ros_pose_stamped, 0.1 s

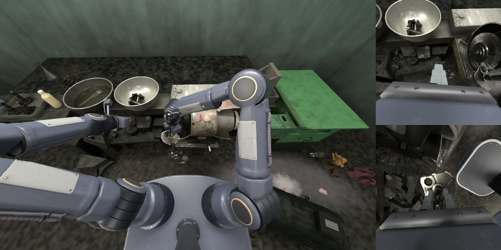R 420 98 212, 3 16 -99, -84 -54 -11, 24. L 452 326 296, 66 -12 -74, -18 -98 1, 0. Base. Head 0 56. Camera 44 2 849, 56 0 -83, 0 -100 0
right_pose: {position: {x: 0.4202, y: 0.0982, z: 0.2115}, orientation: {x: -0.876, y: 0.476, z: 0.024, w: 0.077}}
right_gripper: {position: 0.0238}
left_pose: {position: {x: 0.4518, y: 0.3259, z: 0.2961}, orientation: {x: 0.929, y: -0.082, z: 0.358, w: 0.035}}
left_gripper: {position: 0.0000}
base: {forward: 0.0000, left: 0.0000, turn_left: 0.000}
head: {pan: 0.001, tilt: 0.977}

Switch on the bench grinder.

right_pose: {position: {x: 0.4202, y: 0.0967, z: 0.2149}, orientation: {x: -0.875, y: 0.477, z: 0.025, w: 0.078}}
right_gripper: {position: 0.0000}
left_pose: {position: {x: 0.4517, y: 0.3258, z: 0.2962}, orientation: {x: 0.929, y: -0.082, z: 0.358, w: 0.034}}
base: {forward: -0.0001, left: -0.0002, turn_left: 0.000}
